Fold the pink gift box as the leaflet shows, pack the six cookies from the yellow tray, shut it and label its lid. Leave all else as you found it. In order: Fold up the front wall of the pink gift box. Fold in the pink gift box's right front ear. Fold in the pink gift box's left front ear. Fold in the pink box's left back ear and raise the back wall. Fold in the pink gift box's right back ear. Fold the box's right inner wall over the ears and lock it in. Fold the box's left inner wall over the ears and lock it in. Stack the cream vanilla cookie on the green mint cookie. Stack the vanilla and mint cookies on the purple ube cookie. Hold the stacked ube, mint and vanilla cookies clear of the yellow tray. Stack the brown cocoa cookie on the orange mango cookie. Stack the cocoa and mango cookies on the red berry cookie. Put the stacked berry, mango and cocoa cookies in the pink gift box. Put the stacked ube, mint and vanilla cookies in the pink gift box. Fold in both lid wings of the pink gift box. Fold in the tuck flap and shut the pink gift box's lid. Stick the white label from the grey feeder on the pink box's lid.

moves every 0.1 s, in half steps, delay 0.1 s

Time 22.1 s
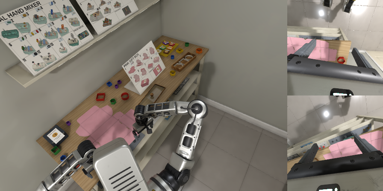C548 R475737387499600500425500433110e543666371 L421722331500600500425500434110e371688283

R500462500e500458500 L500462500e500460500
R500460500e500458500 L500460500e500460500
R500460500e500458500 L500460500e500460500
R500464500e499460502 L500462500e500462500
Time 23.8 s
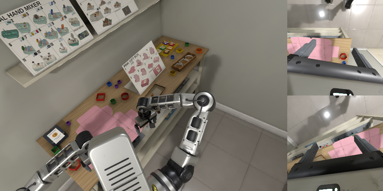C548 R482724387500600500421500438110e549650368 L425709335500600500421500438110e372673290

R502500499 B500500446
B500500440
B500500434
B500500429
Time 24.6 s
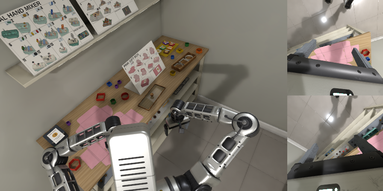C548 R525724378499600500404499472110e581650336 L453709351500600500404500472110e387673329

B500500417
B500500418
B500500419
B500500421
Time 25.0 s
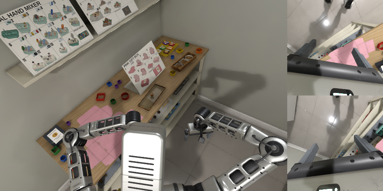C548 R551724364499600500400499496110e594650309 L474709356500600500400500496110e404673350

B500500424
B500500428
B500500433
B500500439
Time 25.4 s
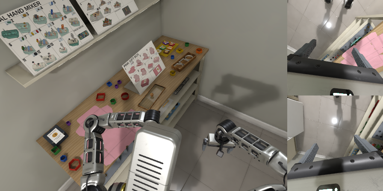C548 R570724346499600500402499519110e599650282 L493709355500600500402500519110e424673366

B500500446
R498500501 B500500454
L498498501 B500500461
B500500469
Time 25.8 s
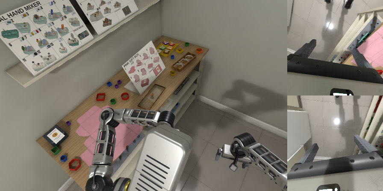C548 R581724330500600501406499535110e600650263 L507709352500600500406500535110e441673374

B500500477
B500500486
R499500502 B501500495
B508500500
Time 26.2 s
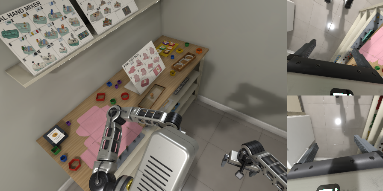C548 R585724323500600500409499542110e599650254 L513709350500600500409500542110e448673376

B519500501
L501502504 B533500500
R503502505 B544500500
B554500500
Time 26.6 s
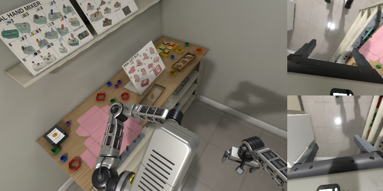C548 R588724329500600501409500542110e602650261 L515709356500600500409500542110e451673383

B560500500
B564500499
B564500499
B562500500
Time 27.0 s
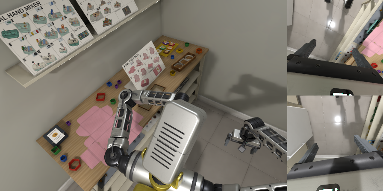C548 R598724352500600500409500542110e612650284 L526709379500600500409500542110e461673406

B557500500
B550500500
B540500500
B528500500
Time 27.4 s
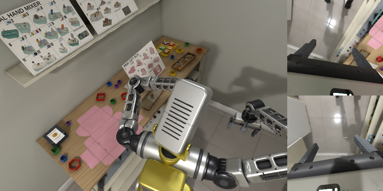C548 R609725375500600500409500542110e622650307 L536709402500600500409500542110e472673429

B514500500
B504500502
B499500507
L499500498 B499500515
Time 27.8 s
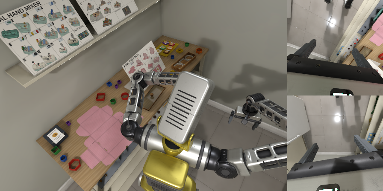C548 R612724382500600500409500542110e626650314 L540709409500600500409500542110e475673436

B500500524
R499500502 B501500532
B501500539
B500500546
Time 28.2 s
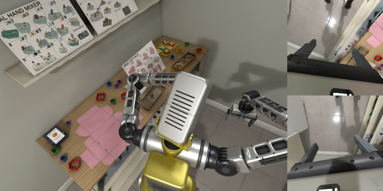C548 R608724389500600500407500536110e626650321 L534709411500600500407500536110e468673433

R499500502 B500500553
L498500501 B500500559
B500500565
B500500570
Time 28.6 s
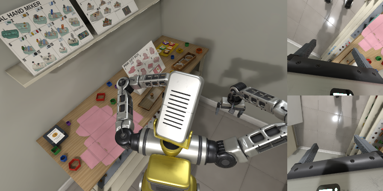C548 R598724403500600500402500521110e626650340 L521709414500600500402500521110e453673426

R498500499 B500500574
B500500578
B500500581
B500500583
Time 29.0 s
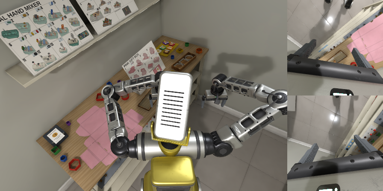C548 R579724421500600500400500499110e621650366 L502709415500600500400500499110e433673411

B500500583
B500500584
B500500584
B500500583
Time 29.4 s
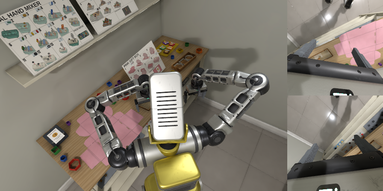C548 R554724436500600500403500474110e608650392 L481709411500600500403500474110e415673390

B500500580
B500500578
B500500574
B500500570
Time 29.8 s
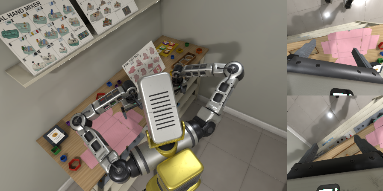C548 R527724444500600500412500452110e590650415 L463709402500600500412500452110e403673366

B500500565
B500500560
B500500553
R502500501 B500500546
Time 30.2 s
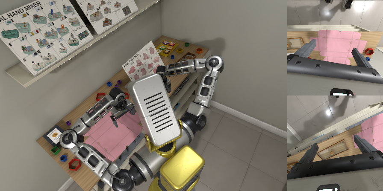C548 R504724446500600500424500435110e572650429 L449709392500600500423500436110e398673345

L502500501 B500500539
B500500532
B500500524
B500500516
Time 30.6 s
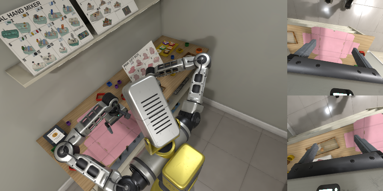C548 R491724445500600500432500427110e560650436 L442709384500600500432500427110e397673331

R502500501 B500500508
hold
hold
hold
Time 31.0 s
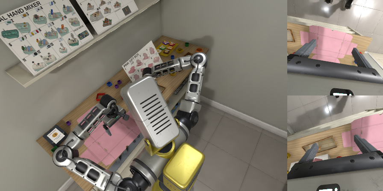C548 R487724444500600500434500425110e557650438 L441709382500600500434500425110e397673328

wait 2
L504500501501500498500
L510502503502498494500
L518504503501498490500
L526504505502496484500e499502498
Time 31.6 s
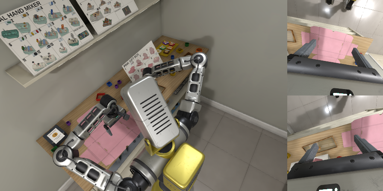C548 R487724444500600500434500425110e557650438 L442709382503600501435502424110e397674328

L535504508502494478500e497502495
L542504507503492474500e495506495
L549502510503490468500e497508497
L557496512503488461500e493514494
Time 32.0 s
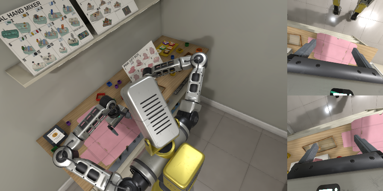C548 R487724444499600500434500425110e557650438 L450710384519598503440514421110e397675328

L563490513502486457500e495516496
L568482517501482452500e493516494
L569474519498478448500e494512492
L568464523497474443500e494516492
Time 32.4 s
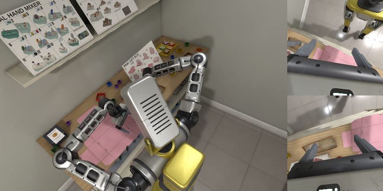C548 R487724444500600500434500425110e557650438 L464707387549587508457532415110e395677327

L565452528494472440500e493522494
L557442535491468437500e493522494
L546432542488464432500e493518490
L532426548484460429500e493524490
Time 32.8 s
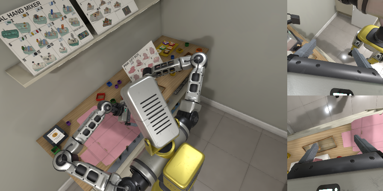C548 R487724444500600500434500425110e557650438 L477696394579558519494538408110e394681326

L513422558481456428500e493526490
L494422565479454428500e493522488
L474428572475450427500e493524488
L449436577469448425500e493528488
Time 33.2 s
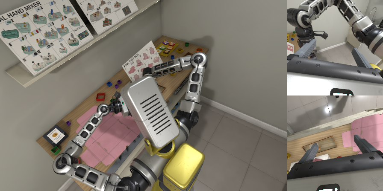C548 R487725444500600500434500425110e557650438 L479680407589516542540515410110e393685323

Re498492499 L427450581467446424500e495526488
L407472582465444424500e493526488
L400494576462446427500
L429512555459454432500
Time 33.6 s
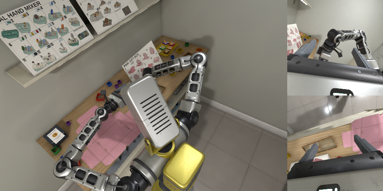C548 R487725444500600500434500425110e556649438 L462671424565486574566463435110e392690321

L468530533457464438500e501516504
L491550518455468446500e506518514
L495572509449470453500e506516514
L471590506441464450500e501512504
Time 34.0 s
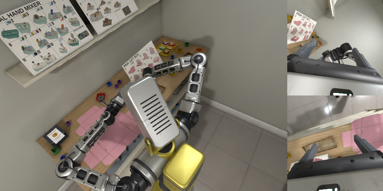C548 R487724444499600500434500425110e557650438 L455679431537492593553420472110e392694322

L434614505434456440500
L417624493430448437500
L422632474429446441500
L438632456432448448500
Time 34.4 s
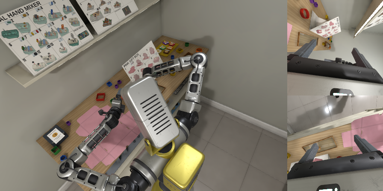C548 R487724444500600500434500425110e557650438 L442704430509529595512405528110e392698322

L451628438434450453500
L463618425437452459500
L474604416438456468500
L482590410441460473500
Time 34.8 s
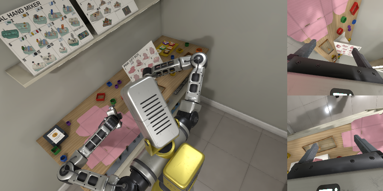C548 R487724444500600500434500425110e557650438 L432730416494570572466431564110e392701319

L488576407446462479500e500514494
L494562411451468482500e503516497
L498548416454472487500e501514496
L501536423459476491500
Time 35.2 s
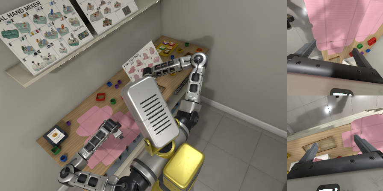C548 R487724444500600500434500425110e557650438 L430745396493592538439466572110e392703318

L500526432465480492500
L500518442470486496500
L501512452474488497500
L501508465480492497500
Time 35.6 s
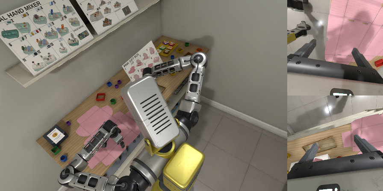C548 R487724444500600500434500425110e556649438 L430751382494599513428487568110e392705317

L500506477488494499500
L499504487494496500500
hold
hold
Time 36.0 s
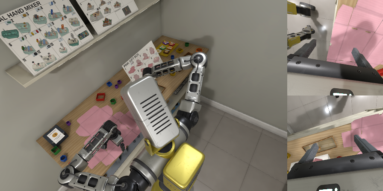C548 R487724444500600500434500425110e556649438 L430752378495600505425493566110e392705316

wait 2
R498500499497504503500
R496500499494510507500
R492498498492516512500
R488498497489520518500e525516499
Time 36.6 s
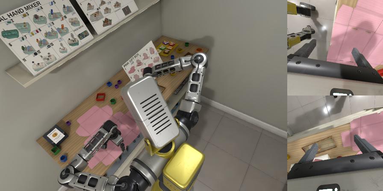C548 R487724444497600498432496427110e558650438 L430752378495600505425493566110e392705317

R485496496483526522500e530518498
R480492497478532525500e534524499
R474488497475538530500e537530500
R469484500470544533500e542536499
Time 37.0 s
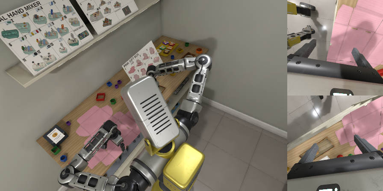C548 R484723443481597488421477443110e564654438 L430752378495600505425493566110e392705317

R464478502465546538500e542544499
R459472505460550541500e542552499
R454464510453554543500e542558499
R452456516444554545500e539568501
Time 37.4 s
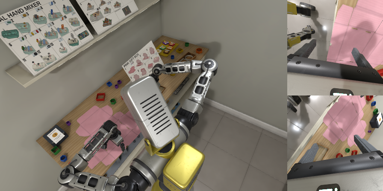C548 R476719444449583477419445481110e573663438 L430752378495600505425493566110e392705317

R450450521437556547500e532578503
R450446530431556547500e526584503
R452442537424552547500
R452444545416550547500
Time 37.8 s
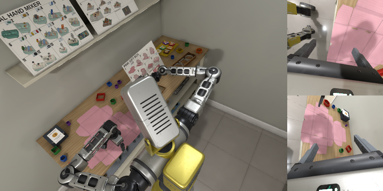C548 R466708448416548474446427542110e580679438 L430752378495600505425493566110e392705317

R451450549409546545500e491596510
R451460551401538543500e476598512
R445468547395532541500e456598515
R437484540391524534500e444594515
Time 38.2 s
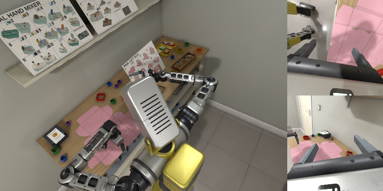C548 R455697458401503489488465593110e578699440 L430752378495600505425493566110e392705317

R426498527390516530500e429586516
R412510509390508523500
R398524486388502514500
R387532460391498505500
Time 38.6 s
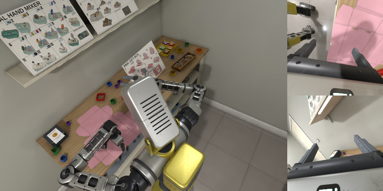C548 R439696464402481509500544590110e563718444 L430752378495600505425493566110e392705317

R382540440400496495500
R390548432416500483500
R415556441436506470500
R445562458457512461500
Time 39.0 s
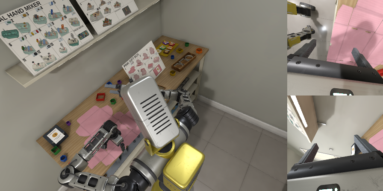C548 R415705452402495518502593536110e538727445 L430752378495600505425493566110e392705317

R473566478473516457500e442494498
R494570492482516453500e455498496
R513572499489516449500e464498496
R527572501490514447500e468496497
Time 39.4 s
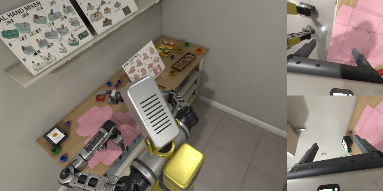C548 R407718446408530525534594511110e525726445 L430752378495600505425493566110e392705317

R534578497485512444500e468494497
R539586486473508441500e466490497
R540588470462506442500e467484499
R532574461455508452500e470480502
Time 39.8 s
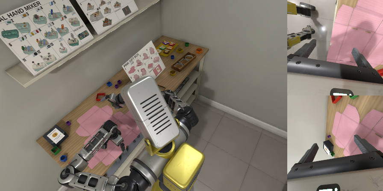C548 R414735445431567526569572496110e518725444 L430752378495600505425493566110e392705317

R520558458452510464500e474478503
R511542460452514472500e479478502
R506530462454516479500e482480503
R505522468457518482500e485484502
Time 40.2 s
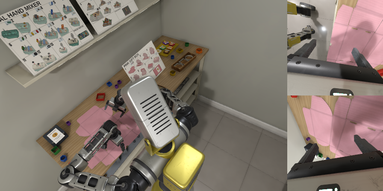C548 R419749436455589502585544470110e512721444 L430752378495600505425493566110e392705317

R501516473461520485500e487482503
R500508477464518486500e489480503
R499504481470518489500e491484504
R496502484474518491500e491486502
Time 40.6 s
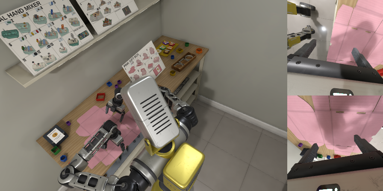C548 R419752430465592481583521449110e509717445 L430752378495600505425493566110e392705317

R497500489477516492500e491488502
R496498491481512493500e494490500
R498496493485510494500e496492501
R497496495488508497500
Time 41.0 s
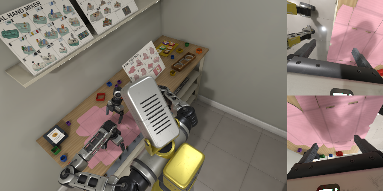C548 R419752427468590469578506437110e508714445 L430752378495600505425493566110e392705317

R499500498492506498500
hold
R500500500
hold
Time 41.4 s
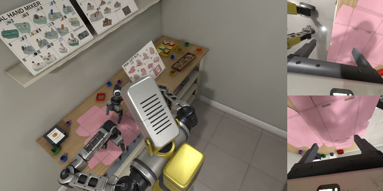C548 R418752427469588465575500433110e507714445 L430752378495600505425493566110e392705317

hold
R488532484 L503514505505500505500
R475564470500500500460 L505526512509500511491
R469578462500500500460e472530475 L504534514513502514500
R468574464500500500460e472526474 L504534514513502514492
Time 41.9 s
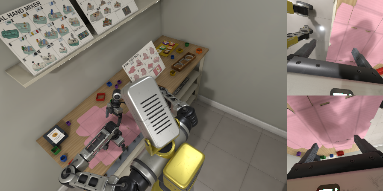C548 R416758423469588465575500434097e505717443 L431755379491599508426488566101e392706317

R470576465500500500477e469528471 L505534512513500512500
R472576465 L504532514513500512492
R479564478 L504532514513500514500
R491550489 L504534514513500514491
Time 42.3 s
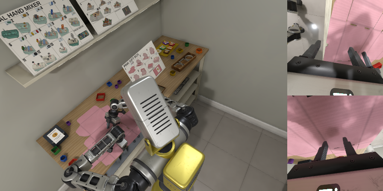C548 R409775416469588465575500434047e499723437 L432762382481597517428474564085e393710319

R497532497 L504538514513500514500
R499518498 L503544513511500513492
R501516496 L499548512508500508500
R504516495 L495550509507500506497
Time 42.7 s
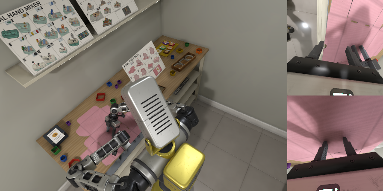C548 R408781414468588465575500433047e497726434 L433770385471592526431461562068e396715321

R507516491 L494552507
L496550505
R507516491 L497530503
L498510501
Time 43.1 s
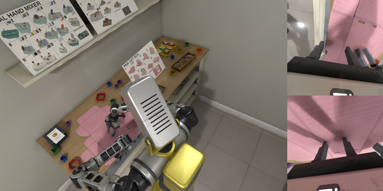C548 R408781414468588465575501433045e498726434 L432781386469591528432458560065e398720321

hold
hold
R503518497 L496494505
R502520499 L493486509
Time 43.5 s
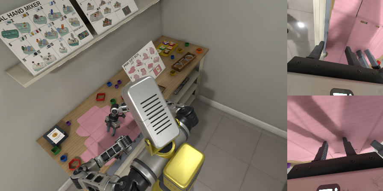C548 R408781414468588465575501433046e498726434 L432782386469591528432458560065e398721321

L493476510
L491470510498500499500
L486464513492500492500
R501520498 L481464517486500484500
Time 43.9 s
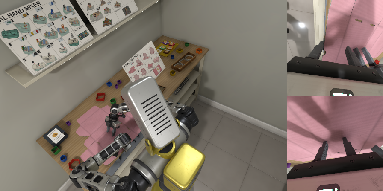C548 R408781414468588465575500433046e498726434 L431777388470592527432460562066e397718321

R500520500 L475466524481500478500
L470470527478500475500
L466482526480500474500
R502520499 L461494520484498475488
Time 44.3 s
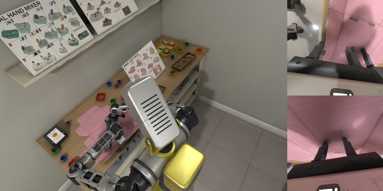C548 R408781414468588465574501433046e497726434 L427770391487598511427483566066e396713323

L449502519497498481500
R502520499 L441504519508500488483
L446508514510500493500
R502520501 L454510510510498494489
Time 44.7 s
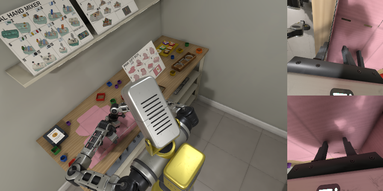C548 R408781414468588465574500433046e497726434 L418770395501599510426494567044e395713321

L460512510507498496500
L468514503505500495500
L487516486500502492500
L505518466495502488495
